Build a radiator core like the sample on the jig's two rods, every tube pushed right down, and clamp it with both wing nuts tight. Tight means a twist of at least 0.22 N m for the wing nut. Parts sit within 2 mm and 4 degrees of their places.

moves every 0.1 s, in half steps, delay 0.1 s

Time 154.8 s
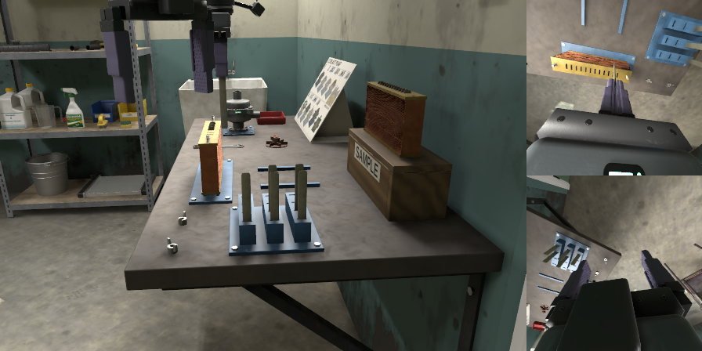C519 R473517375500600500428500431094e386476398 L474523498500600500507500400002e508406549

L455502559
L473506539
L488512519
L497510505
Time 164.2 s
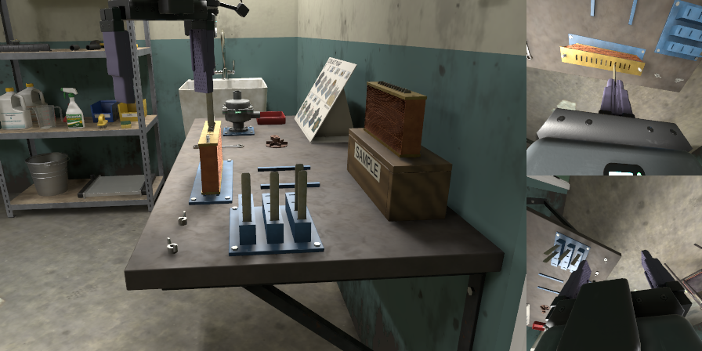C519 R473517375500600500428500431094e386476398 L467523503500600501507501400002e506403551

L497510505
hold
hold
hold
L500508500
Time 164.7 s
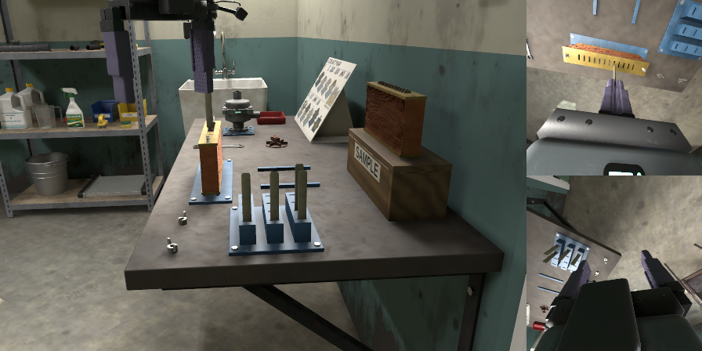C519 R473517375500600500428500431094e386476398 L466525506500600500507500400002e506403552

L500518500
L500522500
L500524500
L500536500
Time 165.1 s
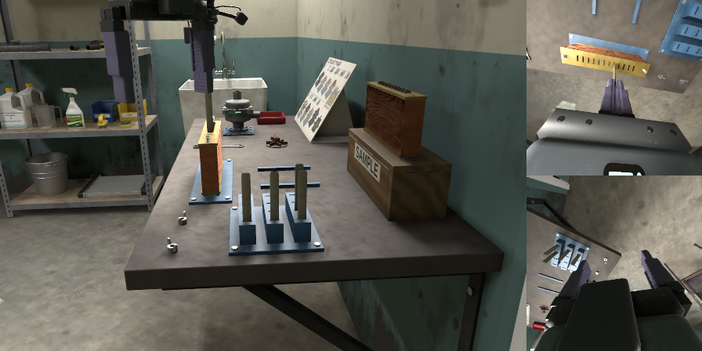C519 R473517375500600500428500431094e386476398 L466528506500600500507500400002e506406551

L500552500
L500562500
L500566500e510554469
L500568500
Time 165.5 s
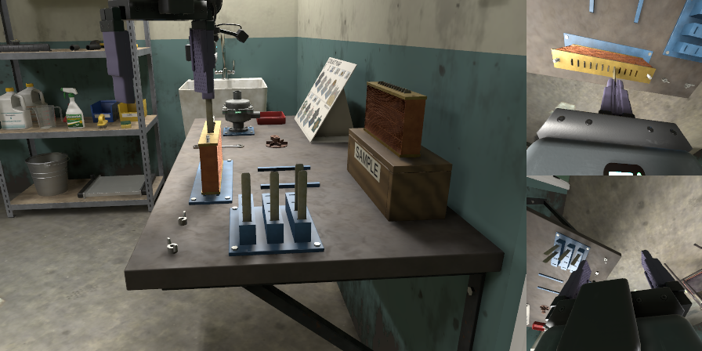C519 R473517375500600500428500431094e386476398 L466539506500600500507500400002e508415547

L501566498
L500554500
L500542500
L500530500
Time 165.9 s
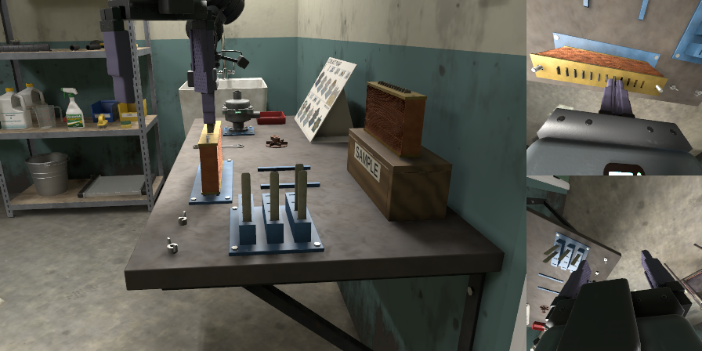C519 R473517375500600500428500431094e386476398 L466553506500600500507500400002e509426540

L500520500500500500510
L500510500500500500505
hold
L500500500
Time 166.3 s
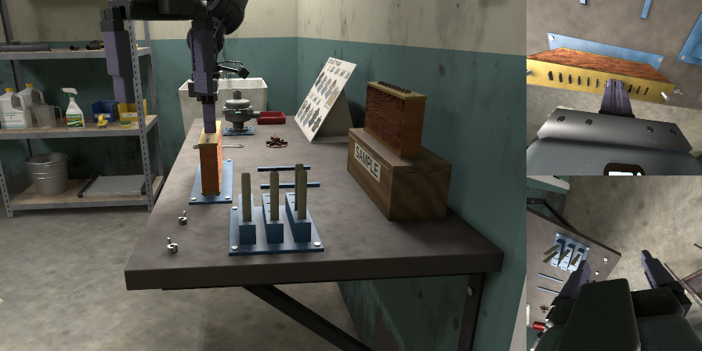C519 R473517375500600500428500431094e386476398 L466558506500600500507500400002e509430538

hold
hold
hold
hold
L500488500500500500507
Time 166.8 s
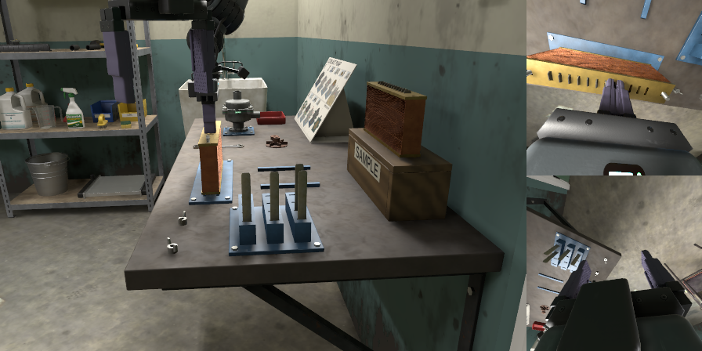C519 R473517375500600500428500431094e386476398 L466558506500600500507500400005e509430538

L502476497500500500510
L519470477
L535468451
L549470429
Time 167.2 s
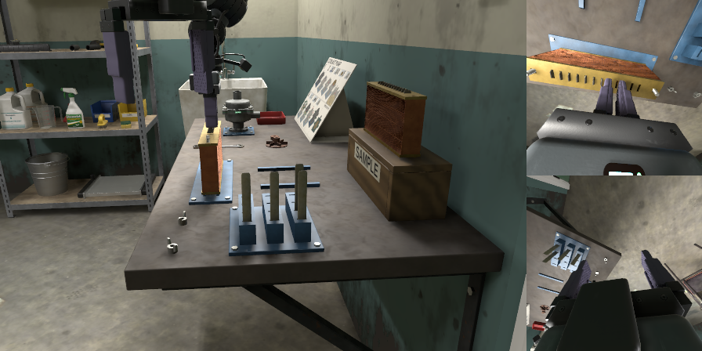C519 R473517375500600500428500431094e386476398 L468554504500600500507500400012e509427539

L556476419
L559482414
L560486413e524512451
L561490411e524514444
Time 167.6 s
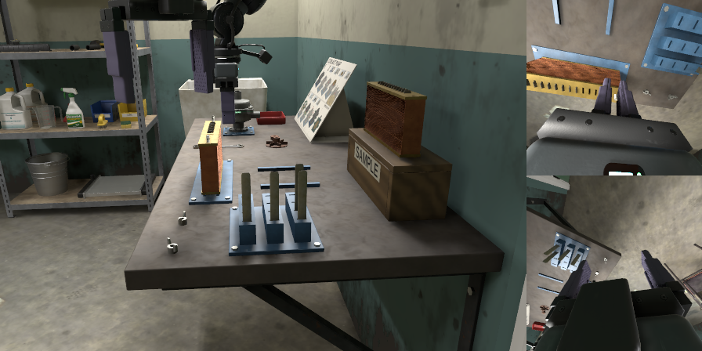C519 R473517375500600500428500431094e386476398 L481548484500600500507500400015e513426534

L563496412e520518442
L560500413e518520438
L560500413e516518437
L560498413
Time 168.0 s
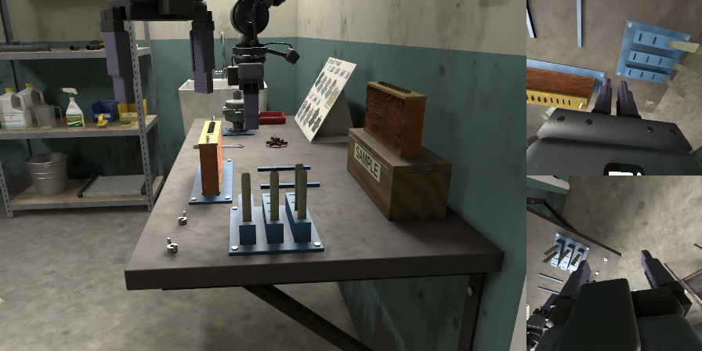C519 R473517375500600500428500431094e386476398 L495547465500600500507500400015e518430521

L562500414
L562500414
L558502416
L549514429
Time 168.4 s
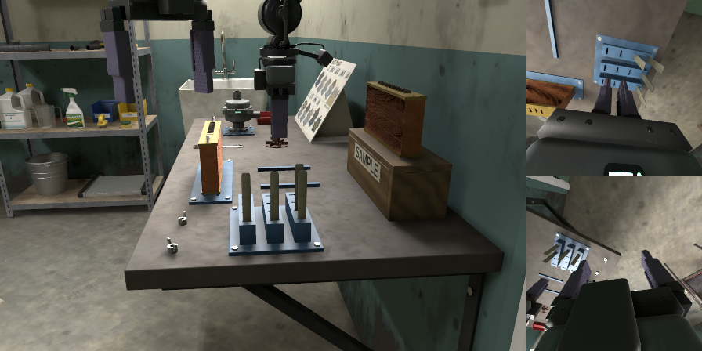C519 R473517375500600500428500431094e386476398 L509547445499600500507500400015e520433507

L536528447
L522540469
L509548486
L501544498
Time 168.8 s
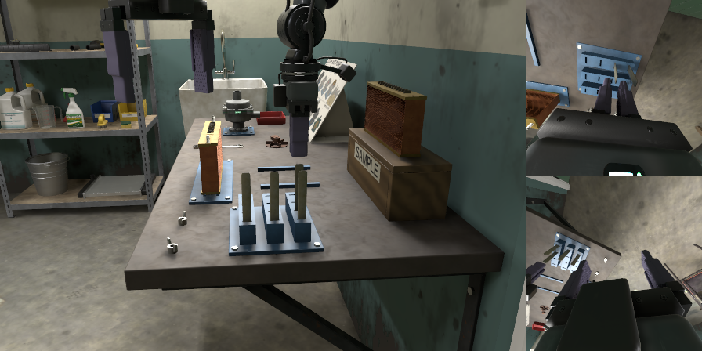C519 R473517374500600500428500431094e386476398 L516554435499600500507501400015e519438494

L501530498
L502516501
hold
hold
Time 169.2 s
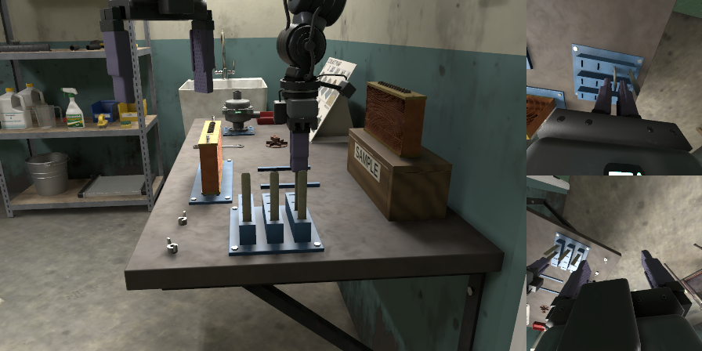C519 R473517375500600500428500431094e386476398 L516560435499600500507500400015e517442491

L500498500500500500496
hold
hold
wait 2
L500500500500500500497
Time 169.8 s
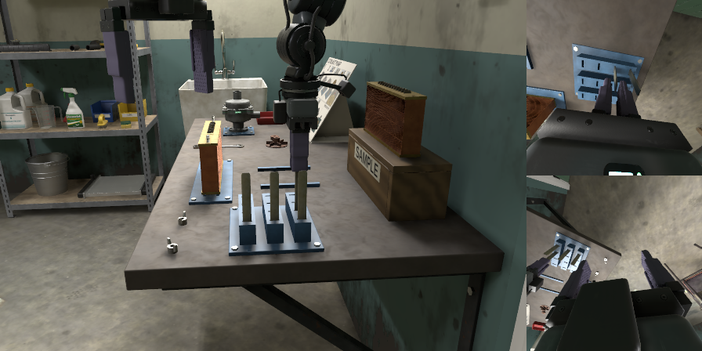C519 R473517375500600500428500431094e386476398 L516560435499600500507500400011e517442492

hold
L500500500500500500497
hold
hold
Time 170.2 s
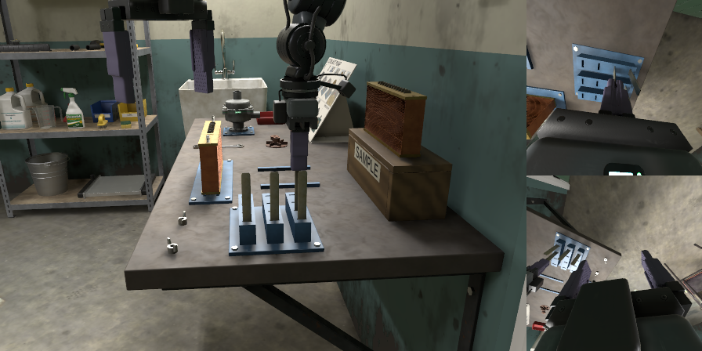C519 R473517375500600500428500431094e386476398 L516560435499600500507500400002e517442492

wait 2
L501490498500500500506
L501474498e510482506
L502452501e518470513
L497434505500500500500
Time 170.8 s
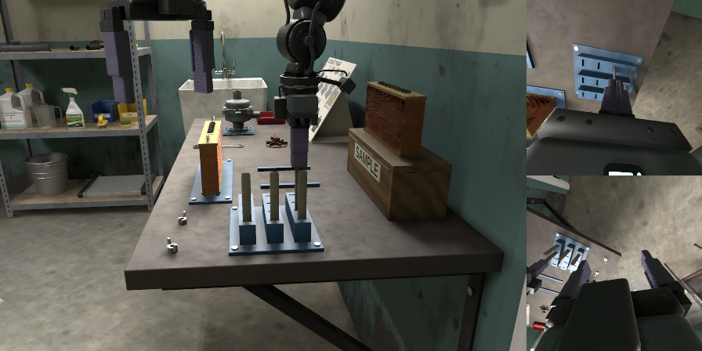C519 R473517375500600500428500431094e386476398 L516557435500600500507500400002e518440492

L482430524
L466438547
L451450566
L444458573
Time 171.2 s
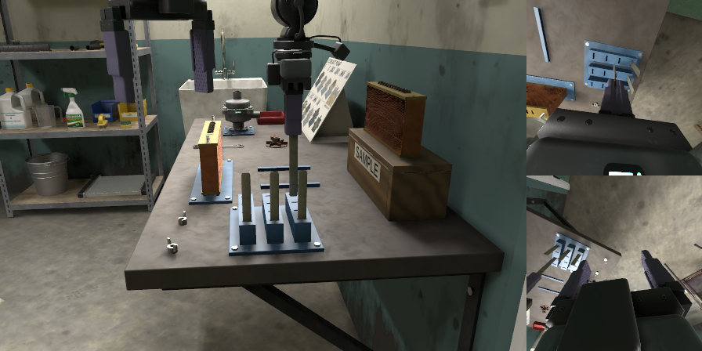C519 R473517375500600500428500431094e386476398 L512542440500600500507500400002e521432502

L442460577
L443460575
L445460576
L445462576
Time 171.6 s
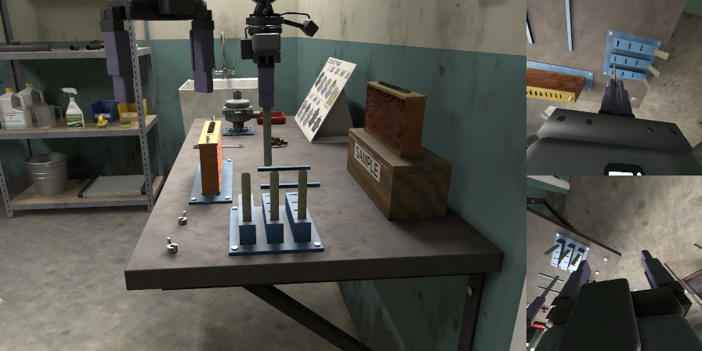C519 R473517375500600500428500431094e386476398 L500533457500600500507500400002e520426518

L442468577
L441474579
L440478580
L440484583
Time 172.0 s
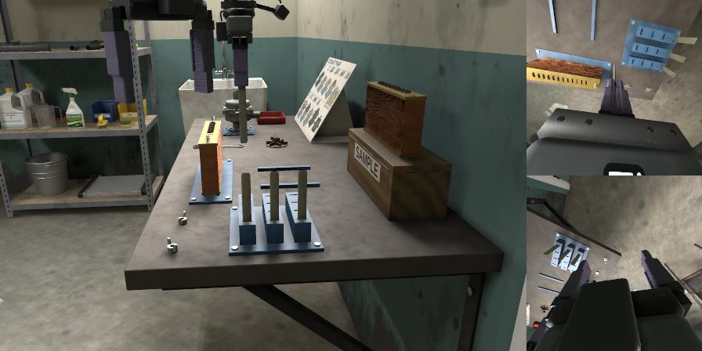C519 R473517375500600500428500431094e386476398 L487525474500600500507500400002e516418533

L439492582
L440498580
L447500573
L456502562
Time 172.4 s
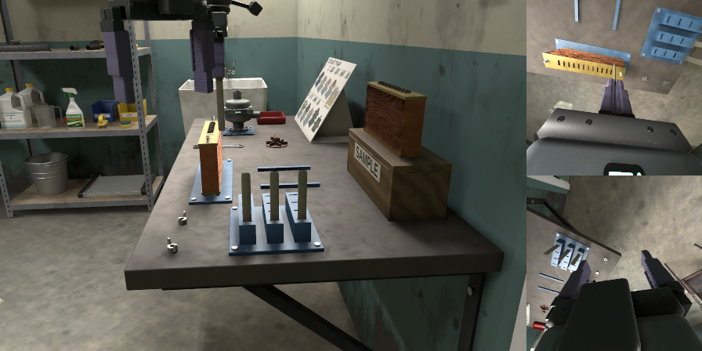C519 R473517375500600500428500431094e386476398 L473523493500600500507500400002e510410546

L470508540
L485512519
L496510507
hold
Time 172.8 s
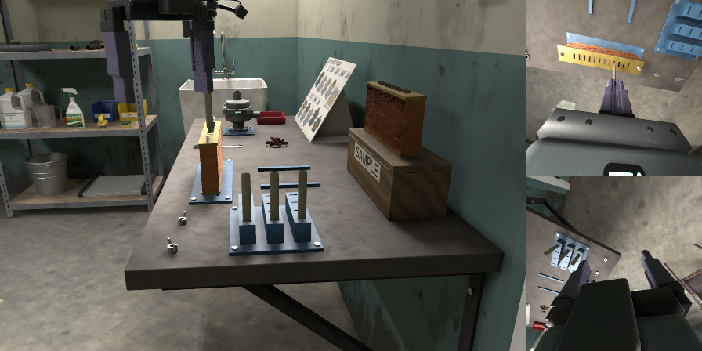C519 R473517375500600500428500431094e386476398 L466525502500600500507500400002e507405550

hold
hold
L500508500
L499516497
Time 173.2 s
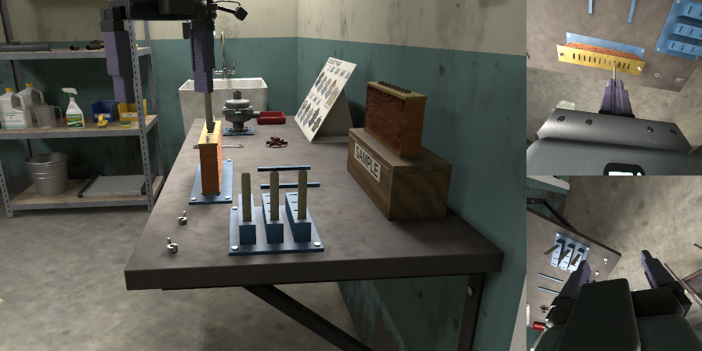C519 R473517375500600500428500431094e386476398 L466525502500600500507500400002e507406550

L498520499
L500524500
L500538500
L500552500e512540474
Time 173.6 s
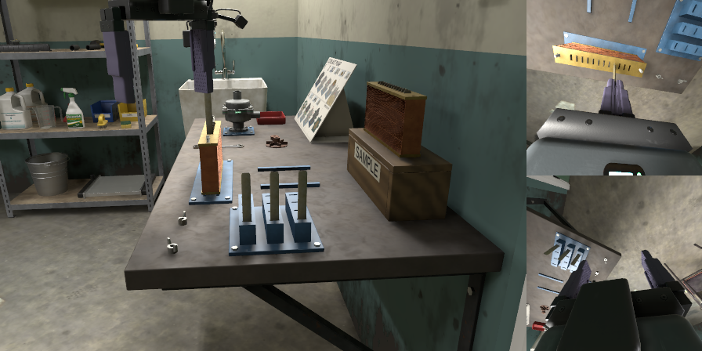C519 R473517375500600500428500431094e386476398 L466531502500600500507500400002e507409549

L500562500
L503566499
L500568500
L498566499
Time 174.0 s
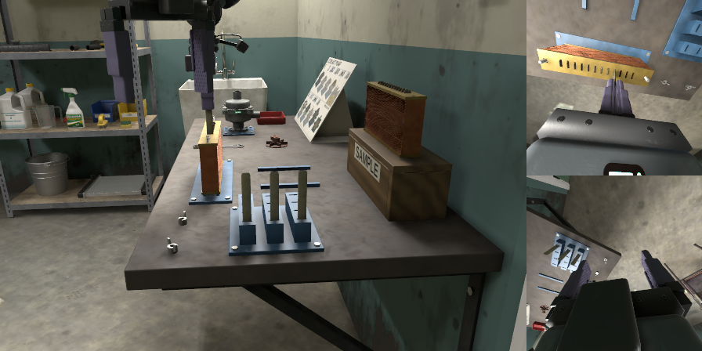C519 R473517375500600500428500431094e386476398 L466545502500600500507500400002e510420543

L500554500
L500542500
L500530500
L500522500500500500510
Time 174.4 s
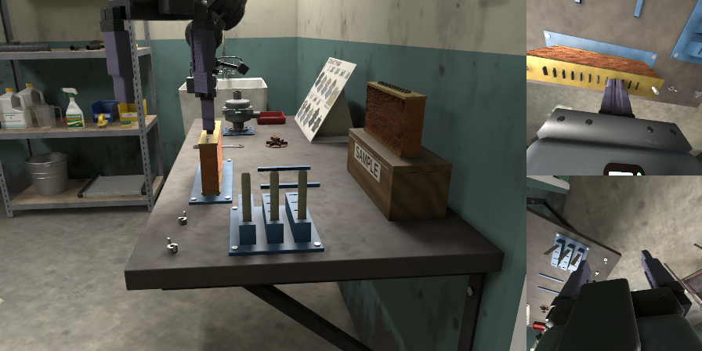C519 R473517375500600500428500431094e386476398 L466556502500600500507500400002e509429537

L500512500500500500505
hold
hold
hold
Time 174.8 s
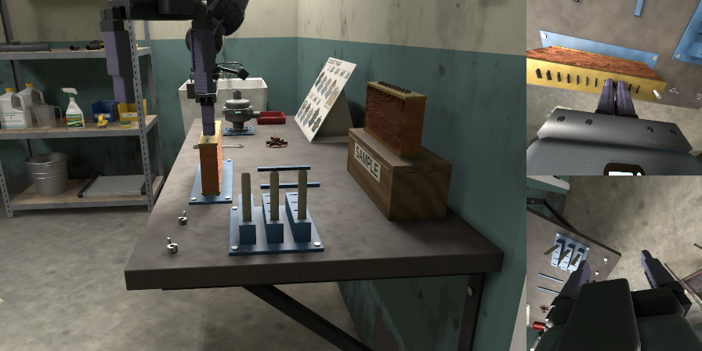C519 R473517375500600500428500431094e386476398 L466559502500600500507500400005e509432536

hold
hold
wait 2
L500488500500500500506
L502476497500500500510
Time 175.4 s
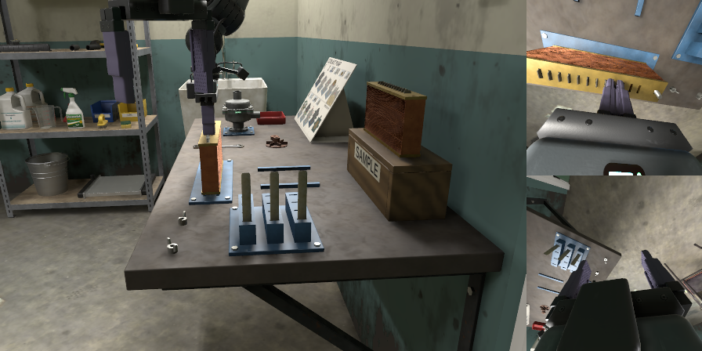C519 R473517375500600500428500431094e386476398 L466559502500600500507500400005e509431536

L511470476
L516468449
L525470423
L529476409
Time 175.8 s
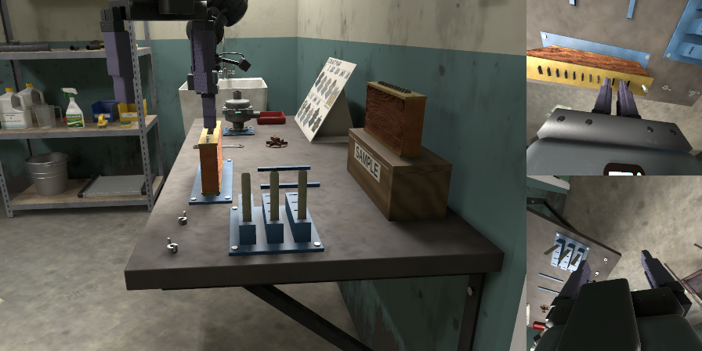C519 R473517375500600500428500431094e386476398 L468552496500600500507500400015e510428536

L530480403e521522440
L532486402
L533492403
L532496402
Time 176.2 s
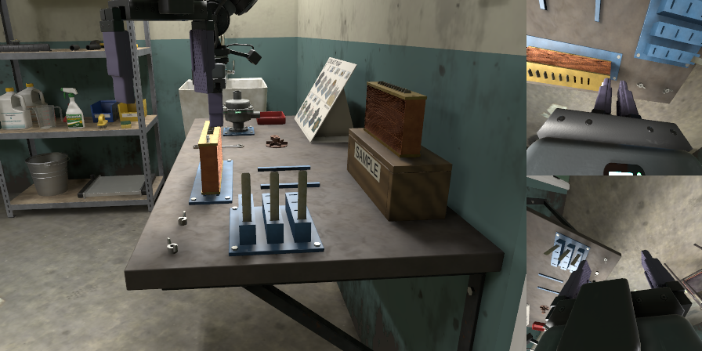C519 R473517375500600500428500431094e386476398 L475548475500600500507500400015e515432525

L532498402
L532500402
L532500402
L532500402e503514417
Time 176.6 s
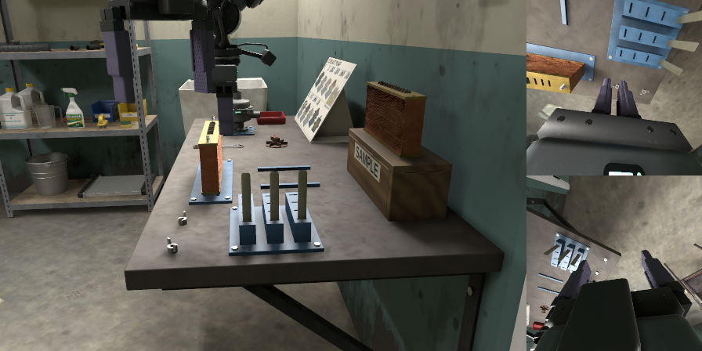C519 R473517375500600500428500431094e386476398 L482547453500600500507500400015e517438509

L533500403
L531502406
L524514425
L518530445
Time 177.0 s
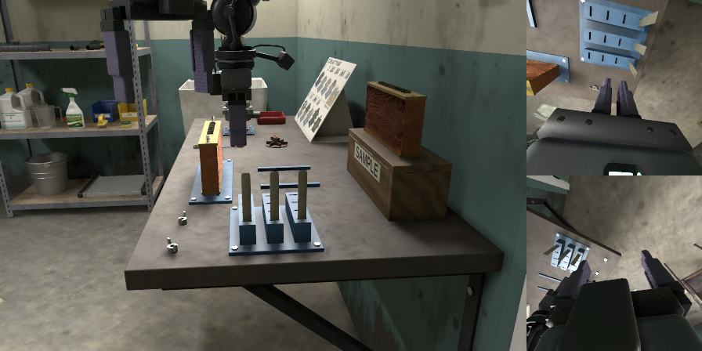C519 R473517375500600500428500431094e386476398 L489547432499600500507500400015e517441491

L510542469
L504548486
L502542497
L500528500
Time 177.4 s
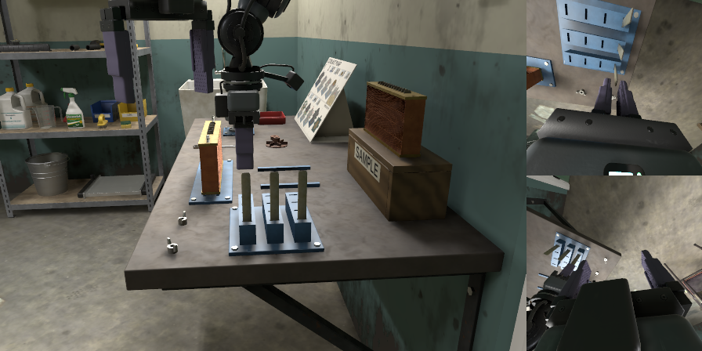C519 R473517375500600500428500431094e386476398 L492556423499600500507500400015e513446483

L500514500
hold
hold
L500500500500500500496
hold
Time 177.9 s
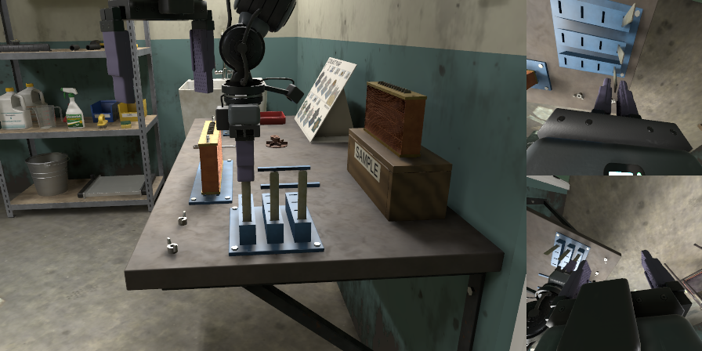C519 R473517375500600500428500431094e386476398 L492560423500600500507500400015e512448482

hold
hold
hold
L500500500500500500497
hold
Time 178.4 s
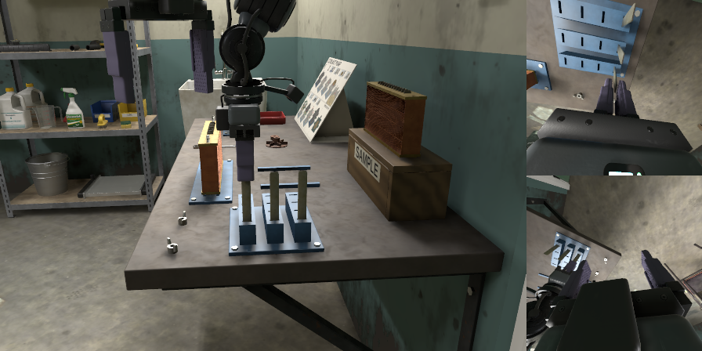C519 R473517375500600500428500431094e386476398 L492560423500600500507500400006e512448482

L500500500500500500497
hold
hold
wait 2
L500488500500500500506
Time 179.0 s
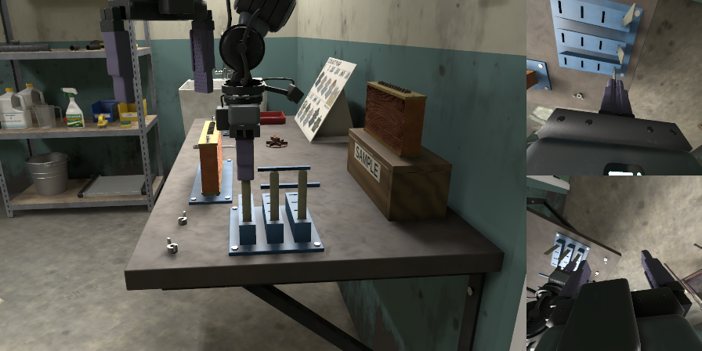C519 R473517375500600500428500431094e386476398 L492560423500600500507500400002e512448482

L500474500
L502452501
L500434504
L493430526
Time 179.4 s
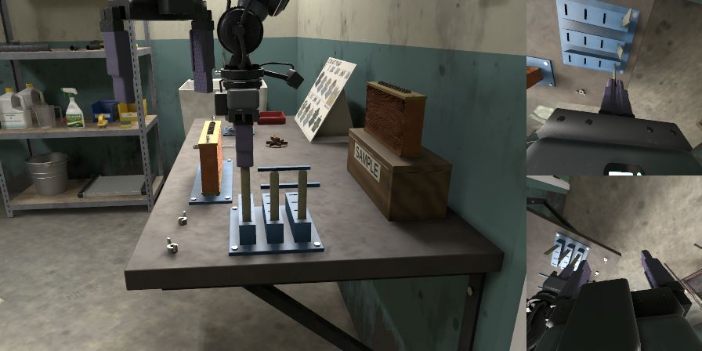C519 R473517375500600500428500431094e386476398 L492552423500600500507500400002e514445483

L482436550e525466547
L476444572
L473452584
L470456588
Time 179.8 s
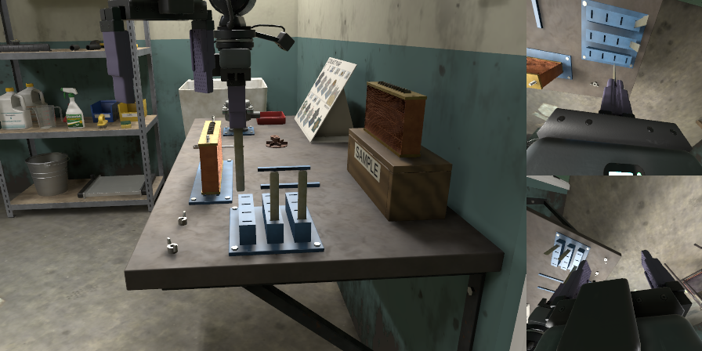C519 R473517375500600500428500431094e386476398 L488538436500600500507500400002e519438494

L469456587
L470456588
L470458588
L470462588
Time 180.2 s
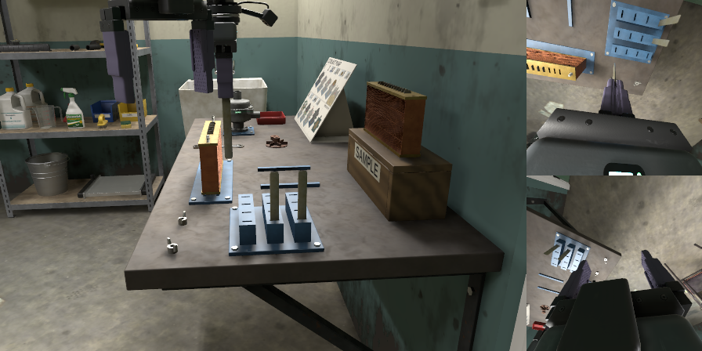C519 R473517375500600500428500431094e386476398 L481528455500600500507500400002e520431510

L468468591
L467478593
L469484594
L468492596
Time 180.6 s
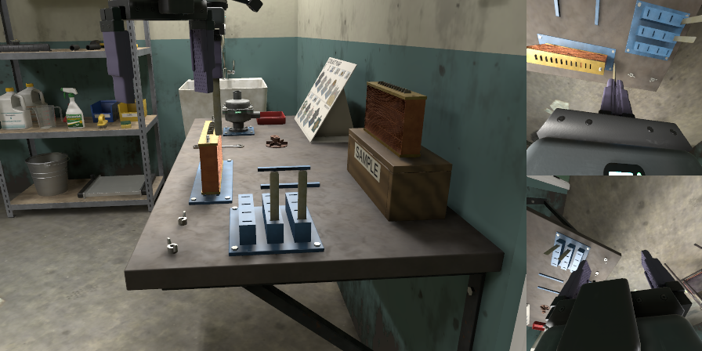C519 R473517375500600500428500431094e386476398 L474521476500600500507500400002e517423528

L467498593
L472506582
L479514567
L487518539
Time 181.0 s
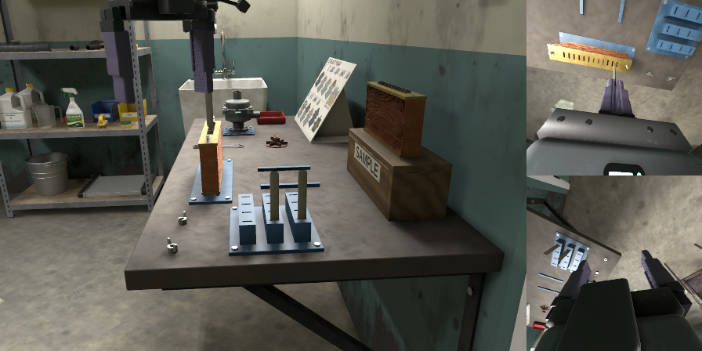C519 R473517375500600500428500431094e386476398 L468522495500600501507501400002e510410546

L496520514
L501514503
L500504500
hold
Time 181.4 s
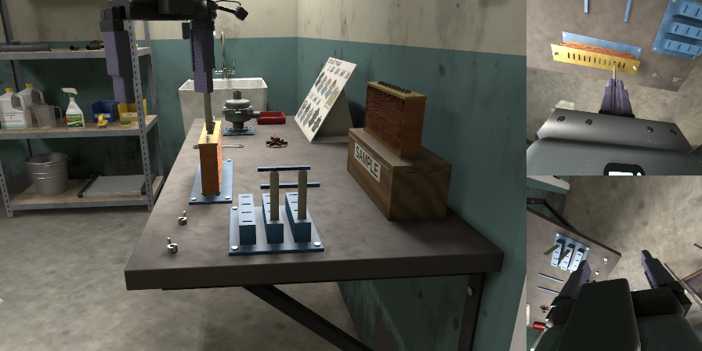C519 R473517375500600500428500431094e386476398 L467525499500600500507500400002e508408548

hold
hold
hold
L500508500
L501518498
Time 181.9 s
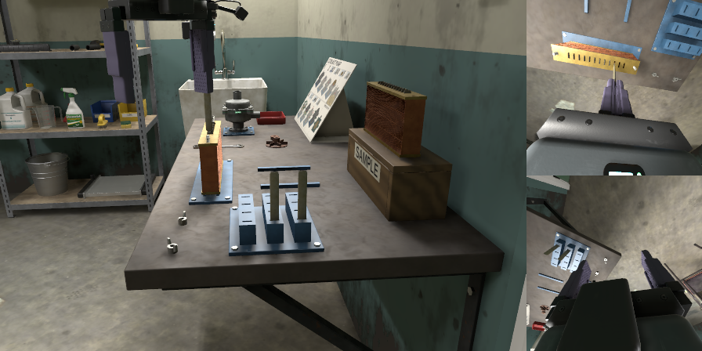C519 R473517375500600500428500431094e386476398 L467525499500600500507500400002e508408548

L501522498
L498524499
L499536502
L500552500
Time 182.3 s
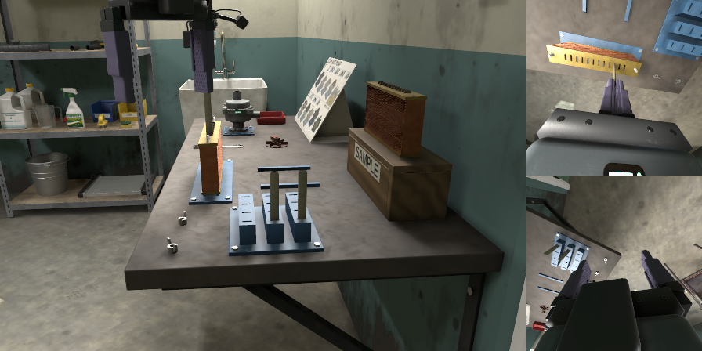C519 R473517375500600500428500431094e386476398 L467531498499600500507500400002e509412547

L501562498e510542473
L500566500
L501568498
L499566502
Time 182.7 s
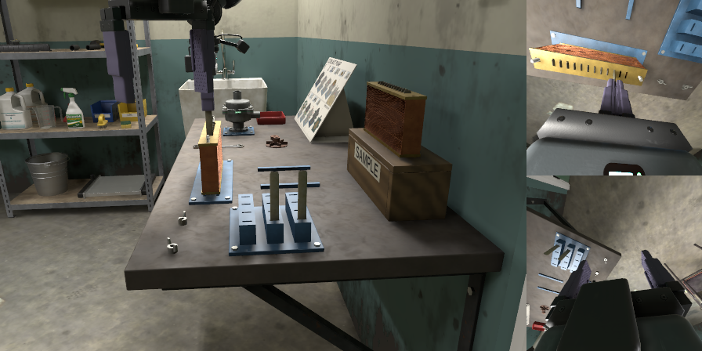C519 R473517375500600500428500431094e386476398 L467545498499600500507500400002e510422541

L499554502
L500542500
L500530500
L501520498500500500510
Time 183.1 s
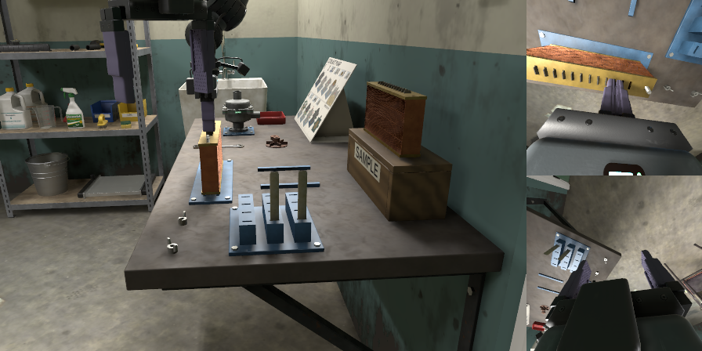C519 R473517375500600500428500431094e386476398 L467556499500600500507500400002e509431537

L500510500500500500505
hold
L500500500
hold
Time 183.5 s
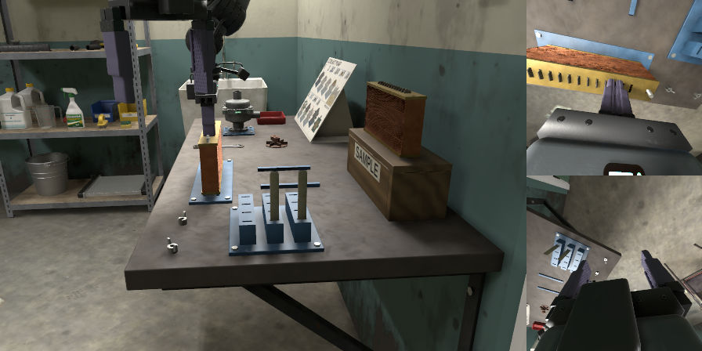C519 R473517375500600500428500431094e386476398 L466559499500600500507500400005e509433535

hold
hold
hold
hold
L500488500500500500506
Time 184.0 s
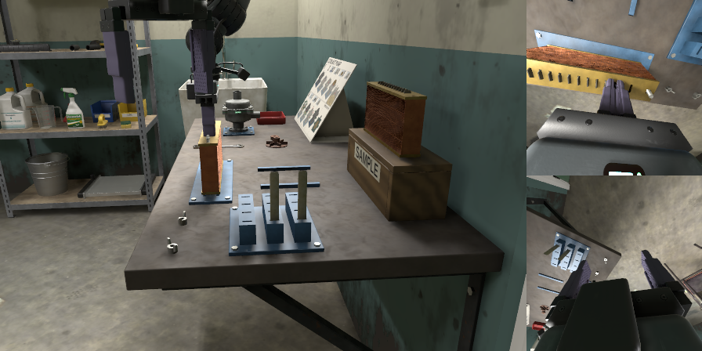C519 R473517375500600500428500431094e386476398 L467559499500600500507500400005e509433535

L502476497500500500510
L513470475
L525468449
L536472428
